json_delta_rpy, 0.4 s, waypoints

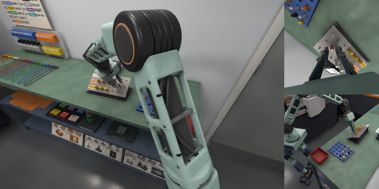R 643 175 102, 47 -22 -86, -46 77 -45, 27. Base. Camera 3 123 561, 74 -11 -66, -15 -99 0

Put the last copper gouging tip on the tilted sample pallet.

{"arm": {"position": {"x": -35.5, "y": -35.2, "z": 40.0}, "rotation": {"roll": 3.5, "pitch": 5.6, "yaw": -3.5}}, "base": {"forward": 0.3, "left": 0.3, "turn_left": 0.0}}
